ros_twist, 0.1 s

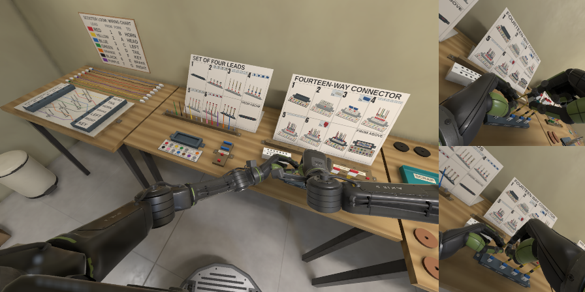R 465 -237 931, 37 -12 -92, 89 -26 39, 0, tips 16 37 124, 16 55 126, 7 45 62, -10 43 56, -22 42 51. L 491 -238 884, -18 -98 -4, -98 18 -5, 0, tips 15 -40 124, 23 -53 125, 6 -53 124, -10 -43 56, -22 -41 51. Base. Head 6 49. Camera 101 6 1426, 65 7 -75, 10 -99 0

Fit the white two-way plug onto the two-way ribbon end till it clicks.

right_twist: {linear: {x: 0.021, y: -0.008, z: -0.001}, angular: {x: 0.00, y: 0.00, z: 0.00}}
right_gripper: {position: 0.001}
right_thumb: {thumb_x: 0.000, thumb_y: 0.000, thumb_z: 0.000}
right_index: {index_x: 0.000, index_y: 0.000, index_z: 0.000}
right_middle: {middle_x: 0.000, middle_y: 0.000, middle_z: 0.000}
right_ring: {ring_x: 0.000, ring_y: 0.000, ring_z: 0.000}
right_little: {little_x: 0.000, little_y: 0.000, little_z: 0.000}
left_twist: {linear: {x: 0.000, y: 0.000, z: 0.000}, angular: {x: 0.08, y: 0.10, z: 0.00}}
left_gripper: {position: 0.000}
left_thumb: {thumb_x: 0.000, thumb_y: 0.000, thumb_z: 0.000}
left_index: {index_x: 0.000, index_y: 0.000, index_z: 0.000}
left_middle: {middle_x: 0.000, middle_y: 0.000, middle_z: 0.000}
left_ring: {ring_x: 0.000, ring_y: 0.000, ring_z: 0.000}
left_little: {little_x: 0.000, little_y: 0.000, little_z: 0.000}
cmd_vel: {linear: {x: 0.000, y: 0.000}, angular: {z: 0.00}}
head: {pan: 0.00, tilt: 0.00}
